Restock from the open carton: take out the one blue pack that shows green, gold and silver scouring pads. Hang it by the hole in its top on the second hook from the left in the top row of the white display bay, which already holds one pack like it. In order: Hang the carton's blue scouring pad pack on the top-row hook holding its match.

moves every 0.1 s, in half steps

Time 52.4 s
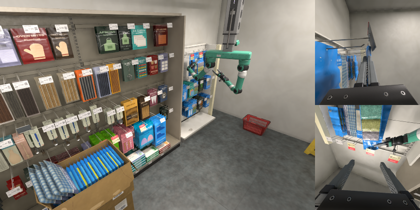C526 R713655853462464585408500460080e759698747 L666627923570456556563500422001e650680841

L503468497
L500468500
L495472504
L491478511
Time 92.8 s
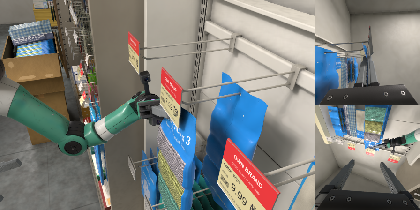C532 R430608342593464505495500600080e315651336 L512577360528454416405500469002e442633404

hold
hold
hold
hold
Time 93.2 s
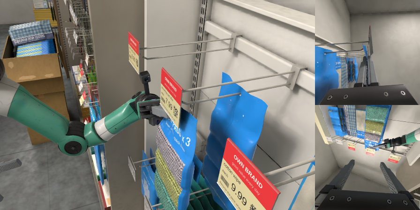C532 R430608342593464505495500600080e315651336 L512577360528454416405500469002e442633404

hold
hold
hold
hold
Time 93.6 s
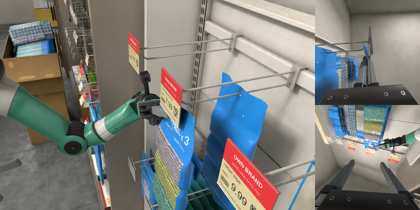C532 R430608342593464505495500600080e315651336 L512577360528454416405500469002e442633404

hold
hold
hold
hold
